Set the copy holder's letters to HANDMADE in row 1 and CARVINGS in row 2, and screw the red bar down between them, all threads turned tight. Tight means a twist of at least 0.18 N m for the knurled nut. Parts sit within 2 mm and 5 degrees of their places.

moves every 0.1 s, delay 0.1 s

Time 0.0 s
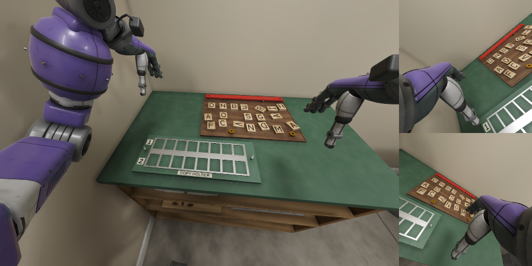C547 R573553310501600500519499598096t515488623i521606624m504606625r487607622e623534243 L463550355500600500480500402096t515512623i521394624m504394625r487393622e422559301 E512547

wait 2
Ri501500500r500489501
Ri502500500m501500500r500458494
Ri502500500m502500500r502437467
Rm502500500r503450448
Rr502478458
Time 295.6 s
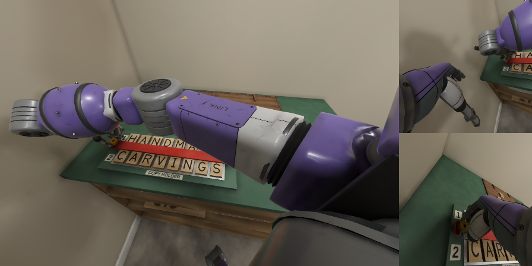C547 R420596332500600501546500589019t512529624i524563625m506562625r490542556e483540309 L403549263500600500565500424096t515512623i521394624m504394625r487393622e393545189 E460547

R499500500500500500500
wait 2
R499501501
Rt507517495m499494497
R499501501499499500500t503508498i499497499m500497499
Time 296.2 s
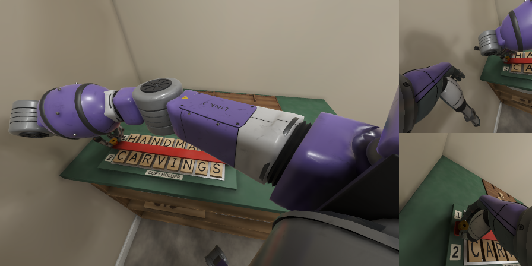C547 R420596332499600501546499589018t513529624i524563625m506562625r490543556e483540309 L403549263500600500565500424096t515512623i521394624m504394625r487393622e393545189 E460547

R499501500499497499500t500499500i500501500m501500500
R499501500499487499500i500501500m501501500
R499500500499475500500t500499500i500502500m500502500
R500500500499464500500t501498500i500502500m500502500
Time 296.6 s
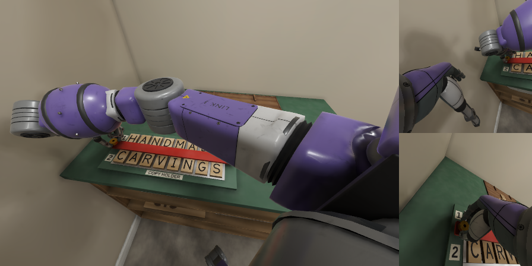C547 R420596332500600501539499592022t512527624i524565626m507563625r490543556e485540311 L403549263500600500565500424096t515512623i521394624m504394625r487393622e394545189 E460547

R500500500499457500500t500497500i500504500m500503500e535493531
R500501500499453500500t500496500m500503500
R500500500499452500500t500498500
R500500500499451500500t501500500m500502500r500499502e538494523
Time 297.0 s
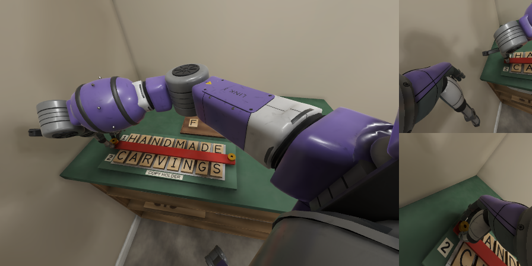C547 R420596332500600501481499598029t513524624i524568626m507567625r490543556e499538323 L403549263500600500565500424096t515512623i521394624m504394625r487393622e394545189 E460547

R501500501500451500500r500499505
R501500501500451500500t501501500r500499505
R500500500499451500500t501501500r500499506e525497510
R499500500499454501500t501501500r500499505e518494507
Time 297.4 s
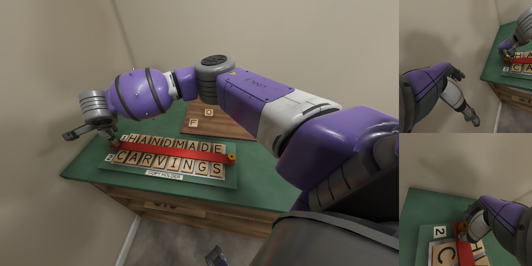C547 R420596332501600501421500561030t514524624i524569626m507569625r490542560e513536331 L403549263500600500565500424096t515512623i521394624m504394625r487393622e394545189 E460547

R499499501499459501500r500499504
R500499502499462501500
R499498501499463501500
R500500501499462500500r500500501
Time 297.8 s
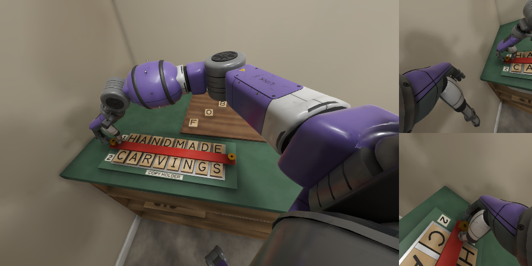C547 R420596332500600500400500504029t514525624i524569626m507569625r490540565e518536333 L403548263500600500565500424096t515512623i521394624m504394625r487393622e394544189 E460547

R500501500500464500500
R500501500500466501500
R500500499500475501500e481503491
hold
